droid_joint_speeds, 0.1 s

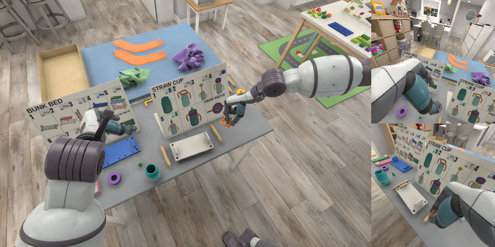R joints 50 81 -65 119 -106 41 -139, 497 -333 168, -25 35 -90, 97 11 -23, 0, tips 21 46 153, 25 69 155, 9 55 79. L joints 52 40 -35 119 46 -76 79, 679 77 391, 8 -64 -77, -97 -22 8, 37, tips 22 -15 153, 22 -91 155, 8 -54 93. Torso joints 554. Camera 312 146 896, 38 -37 -85, -69 -73 1

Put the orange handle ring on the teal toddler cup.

[0.17, -0.43, 0.19, -0.41, 1.03, 0.42, 0.01, 1.00, 0.000, 0.000, 0.000, 0.000, 0.000, 0.000, 0.000, 0.000, 0.000, -0.87, -0.20, 0.21, 0.10, -0.49, 0.85, 0.51, 0.80, 0.000, -0.029, 0.000, 0.000, 0.000, 0.000, 0.000, 0.000, 0.000, 0.001]
